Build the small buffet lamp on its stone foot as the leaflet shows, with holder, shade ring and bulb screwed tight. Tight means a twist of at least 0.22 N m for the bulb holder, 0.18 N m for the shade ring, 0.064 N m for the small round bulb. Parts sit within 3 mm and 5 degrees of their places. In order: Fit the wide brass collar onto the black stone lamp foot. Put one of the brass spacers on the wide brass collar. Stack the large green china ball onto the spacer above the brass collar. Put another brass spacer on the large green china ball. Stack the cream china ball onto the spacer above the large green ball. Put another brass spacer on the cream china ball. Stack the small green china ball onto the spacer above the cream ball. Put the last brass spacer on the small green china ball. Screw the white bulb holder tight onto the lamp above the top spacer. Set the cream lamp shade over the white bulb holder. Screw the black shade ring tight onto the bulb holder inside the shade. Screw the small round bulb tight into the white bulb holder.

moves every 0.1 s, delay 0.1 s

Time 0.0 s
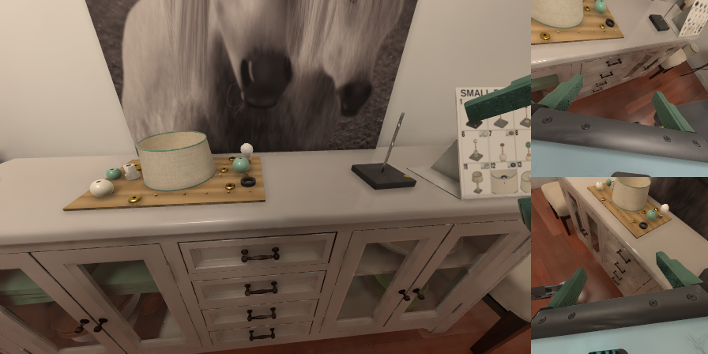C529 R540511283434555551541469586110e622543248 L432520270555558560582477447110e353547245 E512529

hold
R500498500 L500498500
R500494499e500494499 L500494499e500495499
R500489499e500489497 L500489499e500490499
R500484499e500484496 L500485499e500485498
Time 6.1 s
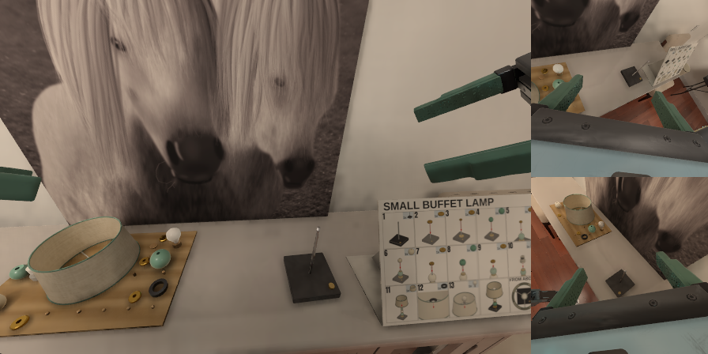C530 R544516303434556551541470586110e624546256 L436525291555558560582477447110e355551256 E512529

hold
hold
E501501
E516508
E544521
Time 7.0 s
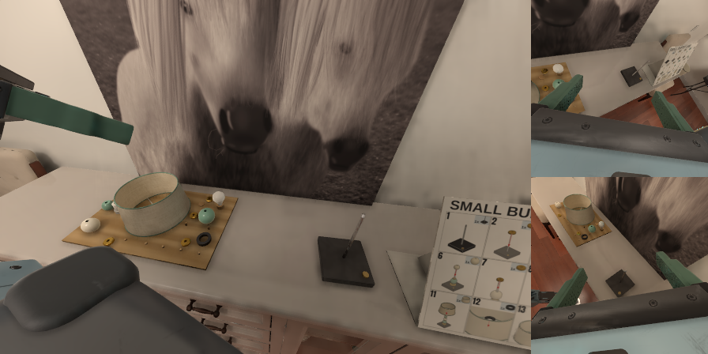C538 R564513288451556567563469571110e627543221 L457521307570558542563477426110e370548297 E529537

hold
hold
hold
hold
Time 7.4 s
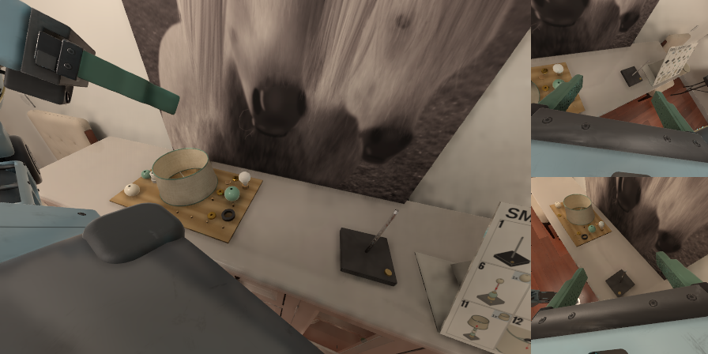C541 R570511281459556573571469563110e626542207 L466520312574558534554477419110e379546312 E535541

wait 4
L501499502
L501498504500501500500
L501497505499502500500
L502496507499502500500
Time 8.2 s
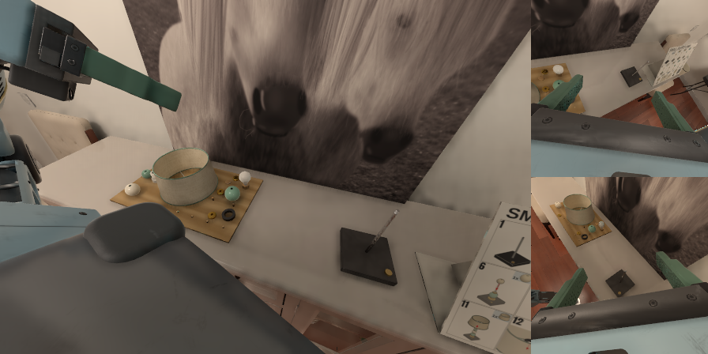C541 R570511281459556573571469563110e626542207 L467520313575558533554477419110e378546312 E535541

L503495509499502500500e501496501
L503494511499502500500
L503493513499503499500
L503494516499503499500e501497501
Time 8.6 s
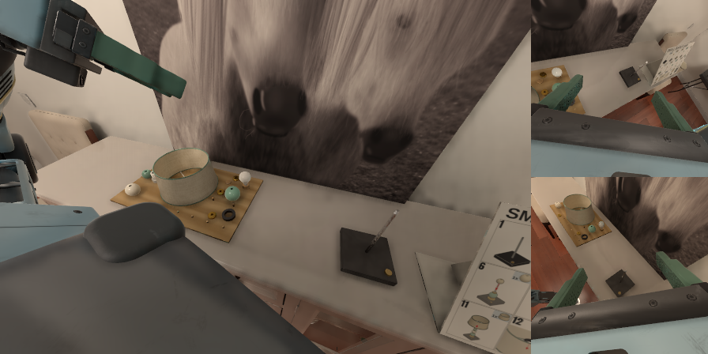C541 R571512281459556573571469563110e626542207 L468517317576558529551476417110e378545312 E535541

L502494519499502499500e501498501
L502494521499502499500e500496501
L502495524499502499500e499496501
L501495527499501499500e499496501
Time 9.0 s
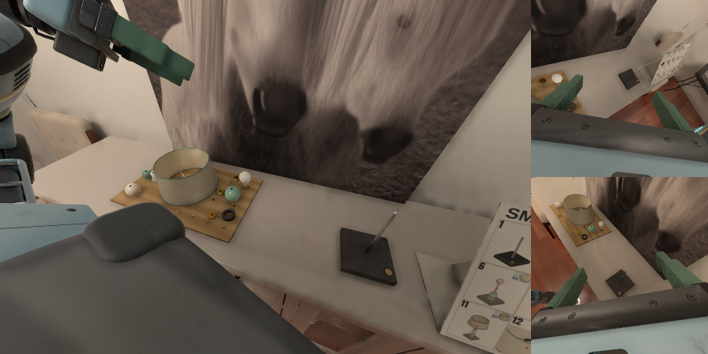C541 R571512281459556573571469563110e626542207 L469515326577558525547474416110e379544312 E535541

L500497531499500499500
L499499534499500498500
L497502537e500499500
L495503539500498499500
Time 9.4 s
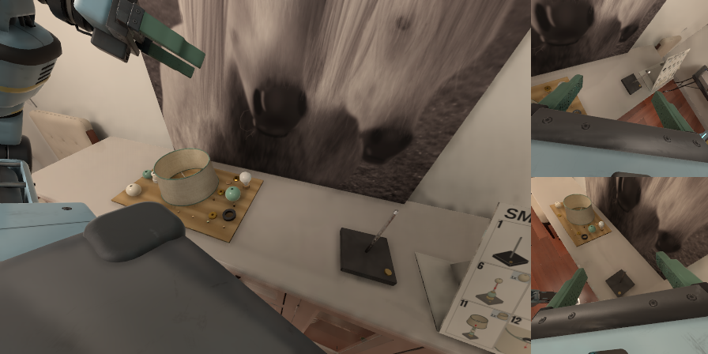C541 R571512281459556573571469563110e626542207 L469515340579557523546471416110e379543312 E535541

L492505542501497499500e498497496
L489509544501497499500e498499496
L485511545501496499500e498497498
L482513545501495500500e497497498
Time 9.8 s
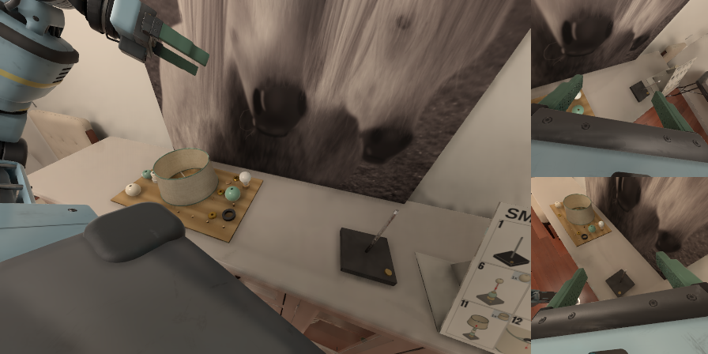C541 R571512281459556572571470563110e626542206 L465518358579556526548471417110e377541311 E535541

L478517546501494501500e494493493
L475520545502493501500e494495493
L471523544502493501500e496500496
L467527543502493502500e496502497
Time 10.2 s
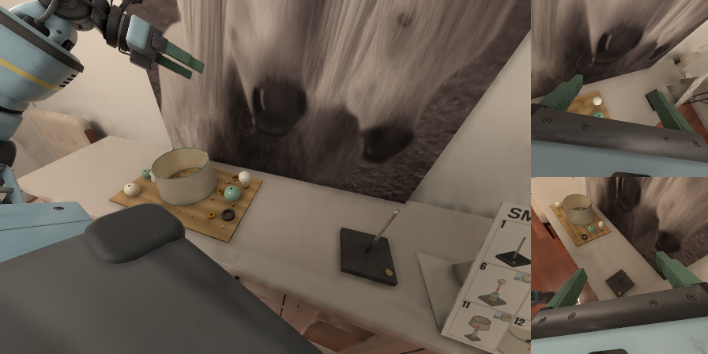C541 R570511280459556573571469563110e626541207 L454525377575556534556473421110e375539308 E535541

L463529541502492503500e496502497
L461531537502492504500e496503497
Re499501500 L459535534501492505500e497506497
L458534530501492505500e496505496
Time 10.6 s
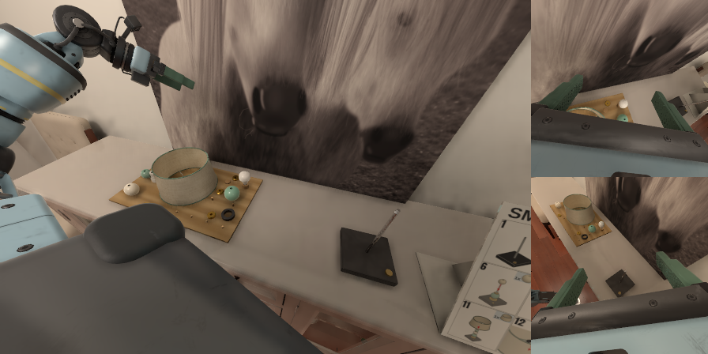C541 R570511280459556573571469563110e626541207 L438538394569559543565478427110e374540307 E535541

L455538528501492506500e496504497
L456539523501493507500e496504496
L458534518501494506500e496504496
L459532515501494506500e497504496
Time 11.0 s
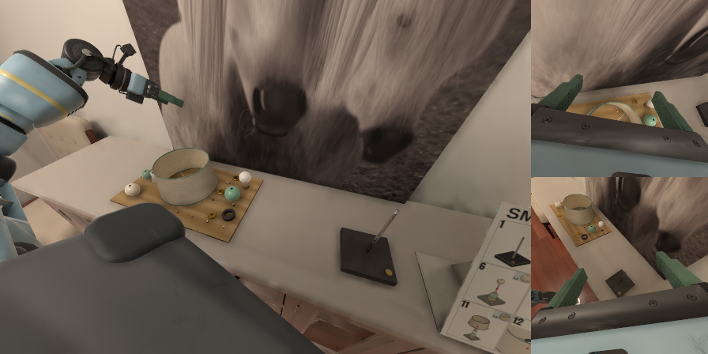C541 R570511281459556573571469563110e626542207 L419554405558563551574485434110e373543305 E535541

L461531512500494506500e497504496
L462529509500495506500e497504496
L465526506500496506500e497504496
L469524504500496506500e497504497
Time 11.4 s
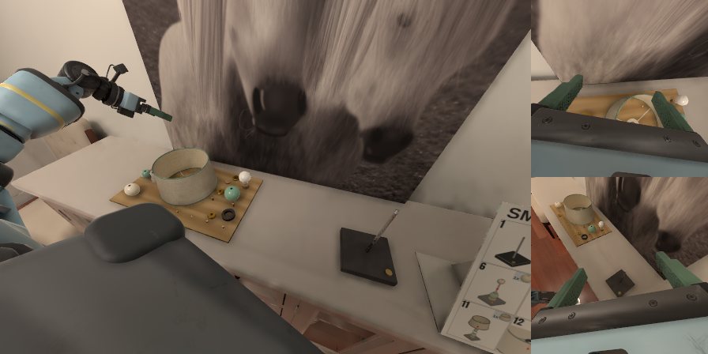C541 R570511281459556573571469563110e626542207 L402567410549567555579492440110e372544304 E535541

L473521503500496505500e498503497
L476519501500497504500e497503498
L480515500500498504500
L485511500500498503500
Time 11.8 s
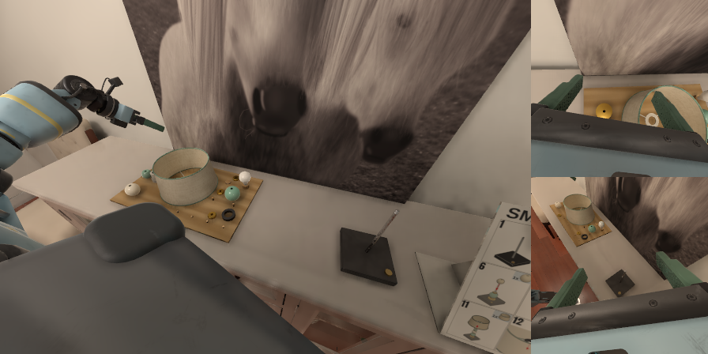C541 R570511281459556573571469563110e626542207 L391576411541571558582498443110e371546302 E535541

L489509500
L494505500499499501500
hold
hold
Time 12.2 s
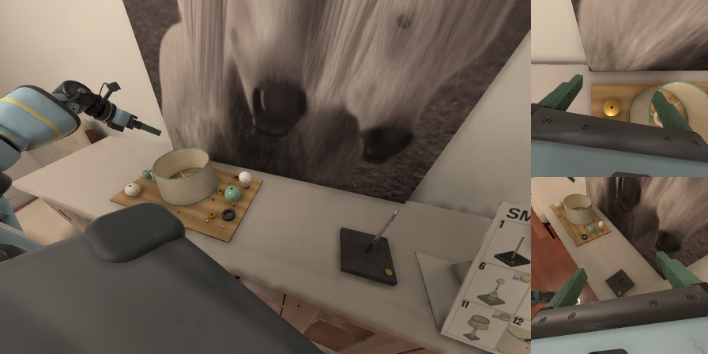C541 R570511281459556573571469563110e626542207 L387579411538572558583500445110e371546302 E535541

hold
R509500493 L499511499500500500495
R519500486 L498524498500499500485
R529500479 L497535496
R535500474 L497544495501499500489
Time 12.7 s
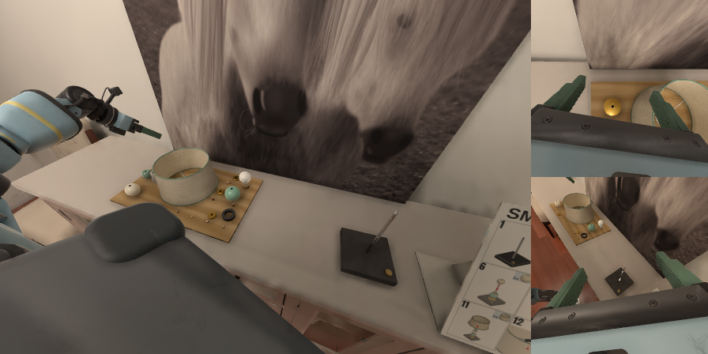C541 R575511278460556573571469563110e627543203 L386584410538572558584500446095e371546301 E535541

R538499472e502505481 L497549495501498500500e498507497
R538499473e503506466 L496549496
R534501476e502504465 L498542499500499500500
R529499478e500502474 L500534502
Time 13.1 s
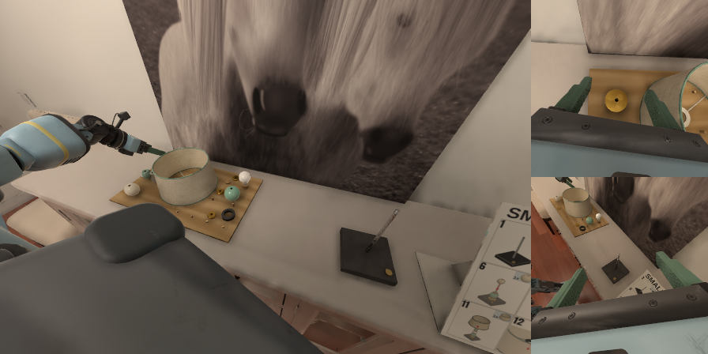C541 R591511266459556572571470563110e628547190 L384604408537572559585500447084e370548300 E535541

R521501485 L502526503
R514500491500500500500 L502517504500500500497
R507500496 L501510502
hold
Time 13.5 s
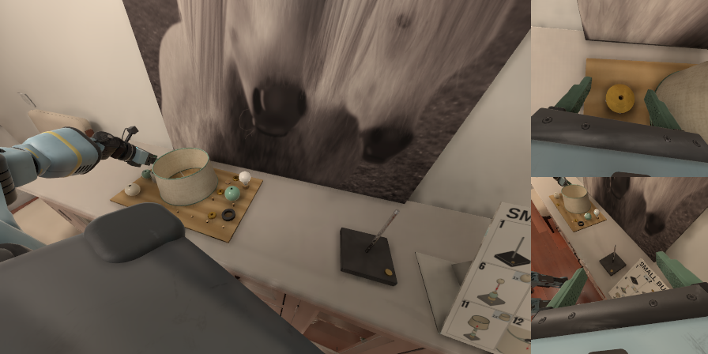C541 R601511259459556573571469563110e628548182 L385616409537572559585500447083e373549304 E535541

hold
hold
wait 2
L500501500
L500504499500499500500
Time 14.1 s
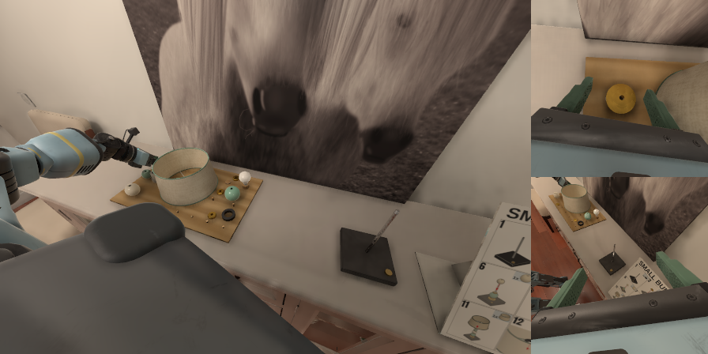C541 R601511259459556573571469563110e628548182 L385617409537572559585500448081e373549305 E535541

L501505499
L501505499
L501506500
L500506500
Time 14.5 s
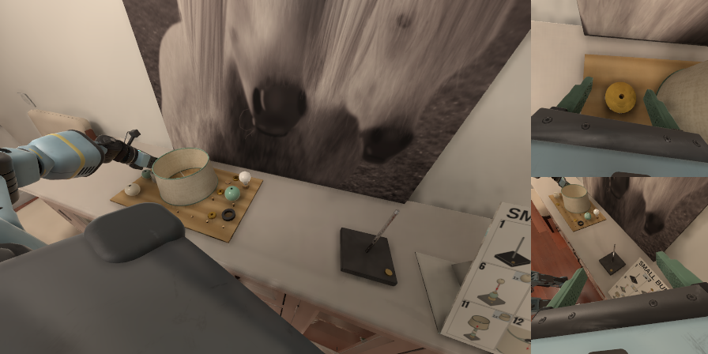C541 R601511259459556573571469563110e628548182 L385619409536572560586500448081e373550305 E535541

L500506500
L499505500
L500505500
L500506500
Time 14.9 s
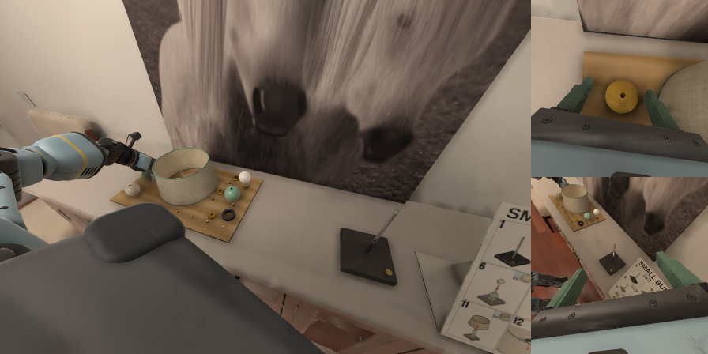C541 R601511259459556573571469563110e628548182 L385621409536572560586500448081e374550306 E535541

L500505500
L500505500
L500506500
L500506500
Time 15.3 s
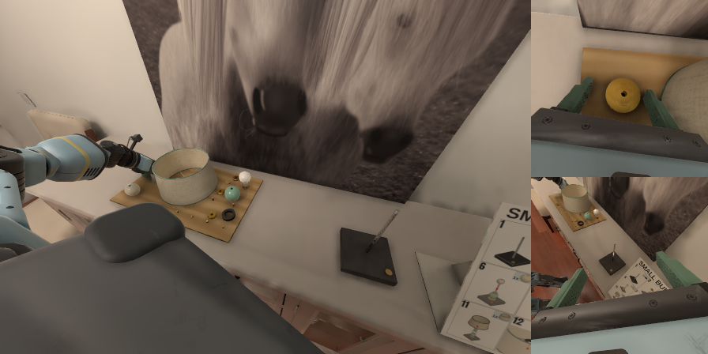C541 R601511259459556573571469563110e628548182 L385623409536571560586500448081e375550307 E535541

L500500500
hold
hold
hold
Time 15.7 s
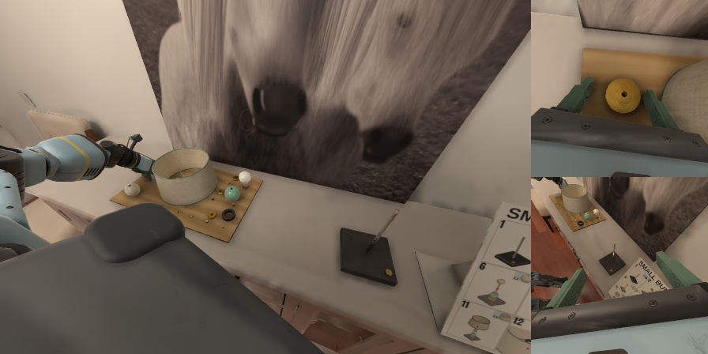C541 R601511259459556573571469563110e629548181 L385623409536572560586500448081e375550307 E535541

hold
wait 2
L500499500500500500460
L500499500500500500460
L500500500500500500460
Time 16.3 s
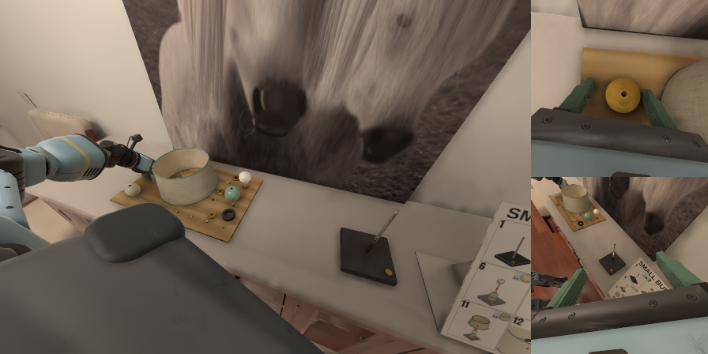C541 R601511259459556573571469563110e628548182 L385623409536572560586500448070e375550307 E535541

L500500500500500500460
L500500500500500500460
L500500500500500500490
L500500500500500500490
L500500500500500500490
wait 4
L500489500
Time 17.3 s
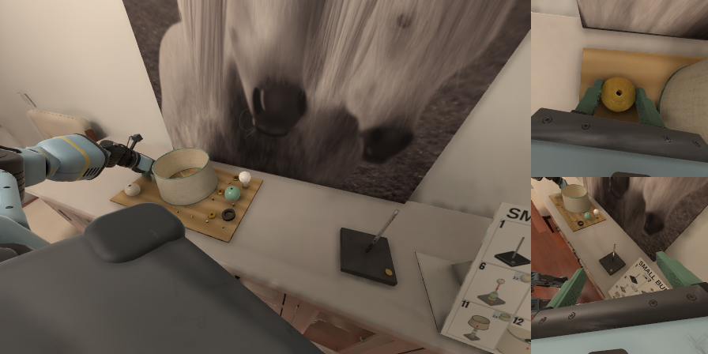C541 R601511259459556573571469563110e628548182 L385623409536572560586500448052e375550307 E535541

L501475500
L502461498500501500500
L504453496
L507448494
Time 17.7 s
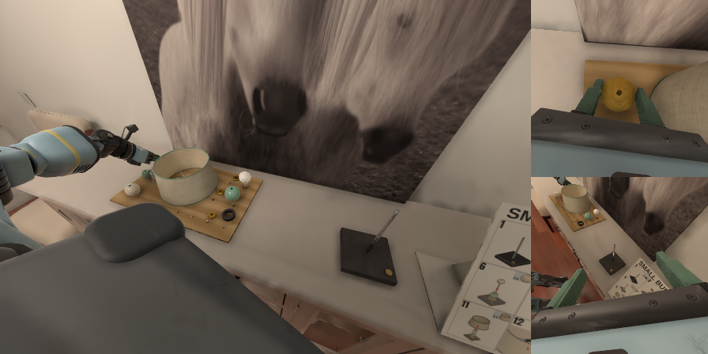C541 R601511259459556573571469563110e629548182 L386611408536572559585500448051e372549303 E535541

L512450492500501500500
L522457487500503500500e492497486
L532466481500504500500e492499485
L540478476500504500500e492500484
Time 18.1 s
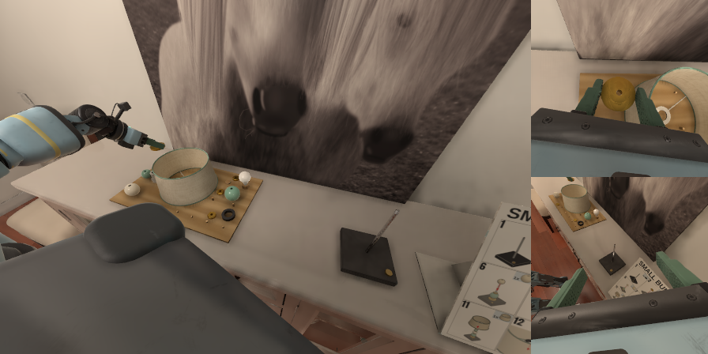C541 R601511259459556573571470563110e628548181 L393590404538572558584500446051e367546295 E535541

L545488473500505499500
L547495472500505499500
L547497472499505500500
L547495472500506500500e498498494
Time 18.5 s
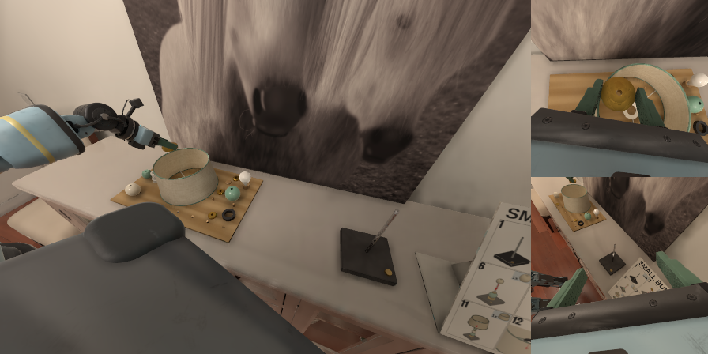C541 R601512259459556573571469563110e629548182 L413586392541572556580500440051e365546289 E535541

L547495472500506500500e499500497
L546495472500505500500e500499500
L546494473500505499500e501499503
L547496472499505499500e503499507
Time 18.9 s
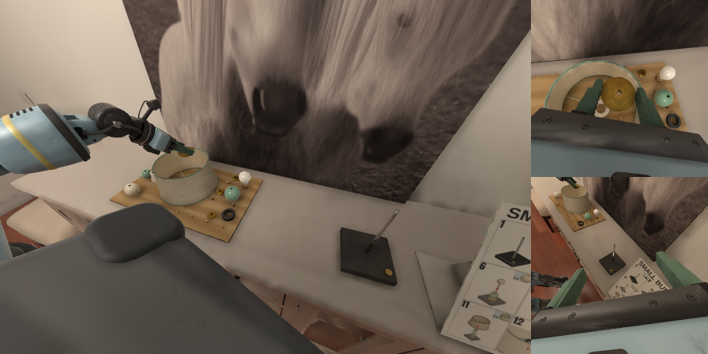C541 R601511259459556573571469563110e629548182 L433583380545572553575501434051e364544288 E535541

L547496472499505500500e505501512
L547495472500505500500
L547494473500506500500
L548496474500506500500
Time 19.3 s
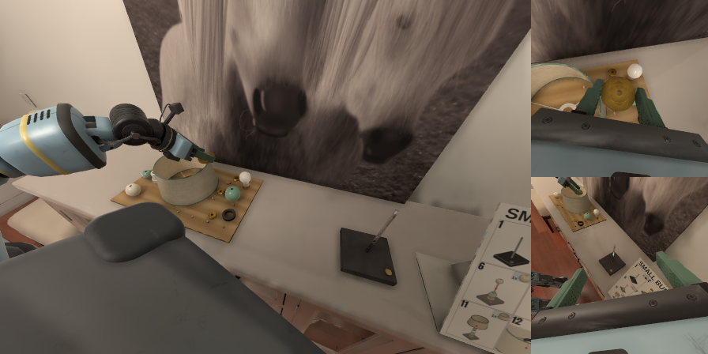C541 R601512259459556573571469563110e629548182 L454582368549572549570500429051e366545292 E535541

L549495476500505500500
L550495478500505500500
L550495480500506500500
L551494481500506500500
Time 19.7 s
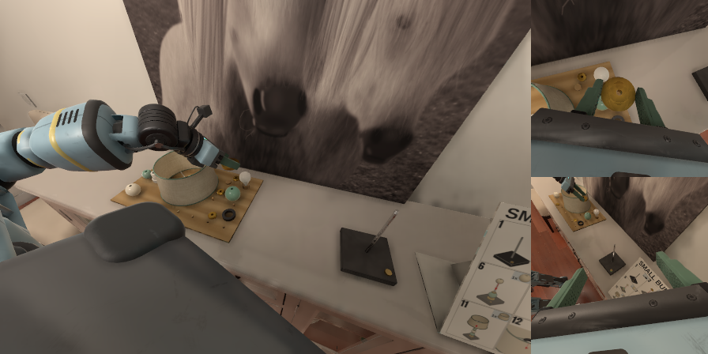C541 R601512259460556573571469563110e629548182 L475580358553572545564500423051e373545305 E535541

L551494481500505500500
L550495480500505499500
L548496478500505499500
L548495475500505500500e545497532
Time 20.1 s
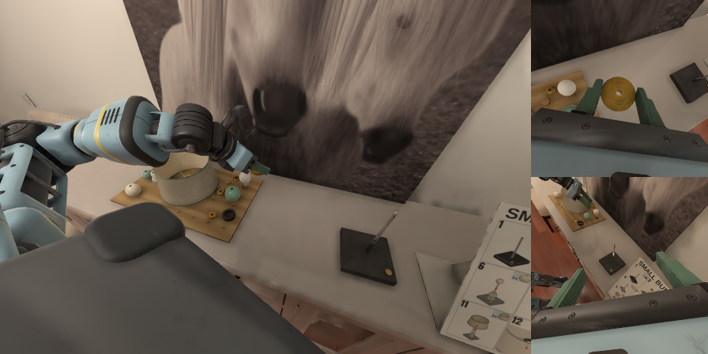C541 R601512259460556573571469563110e628548181 L497578350557572540558500419051e387546321 E535541

L547495472500504500500
L545494470500504500500
L543496468500505500500
L542495466500505500500e552496519
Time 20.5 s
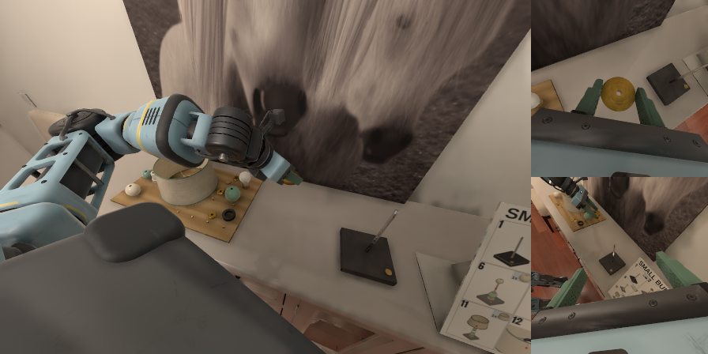C541 R601512259460556573571469563110e628548182 L518575338559572537553500415051e408545334 E535541

L541495464500505500500e554493515
L540495464500505500500e554493510
L540494464500505500500e555493506
L540495465500505500500e555494502
